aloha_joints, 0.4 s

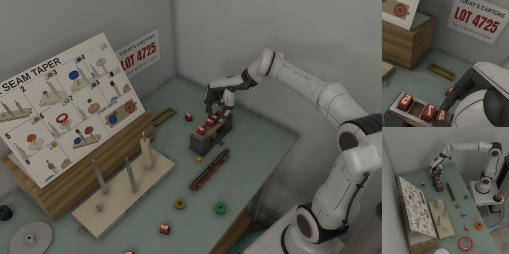R joints 20 -6 110 21 64 -59, 560 -18 111, -6 29 -96, 98 19 0, 8, tips 22 47 176, 22 87 178, 10 64 89, -14 61 79, -31 59 72. Torso joints 252. Camera -52 585 920, 55 -44 -71, -63 -78 -1
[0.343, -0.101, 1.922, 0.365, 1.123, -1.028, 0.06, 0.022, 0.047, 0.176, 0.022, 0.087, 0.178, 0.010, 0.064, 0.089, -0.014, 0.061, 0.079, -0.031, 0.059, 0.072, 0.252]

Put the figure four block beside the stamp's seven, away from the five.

[0.342, -0.100, 1.919, 0.364, 1.123, -1.026, 0.09, 0.023, 0.043, 0.177, 0.022, 0.091, 0.178, 0.010, 0.064, 0.089, -0.014, 0.061, 0.079, -0.031, 0.059, 0.072, 0.252]
